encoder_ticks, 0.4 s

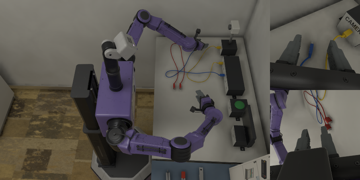R joints 102 18 57 80 28 -53 -2, 498 111 879, -24 91 -35, 8 -34 -94, 26. L joints 133 71 22 101 16 65 85, 576 567 827, 57 59 -57, 72 -69 0, 56. Torso joints 633. Base. Camera 238 -763 2224, -7 56 -83, 100 4 -6
3204,2252,2701,2962,2363,1439,2020,26,3556,2855,2304,3192,2228,2786,3017,56,633,0,0,2048

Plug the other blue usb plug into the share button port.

3204,2252,2701,2962,2363,1439,2021,26,3536,2853,2308,3176,2235,2760,3023,23,633,0,0,2048
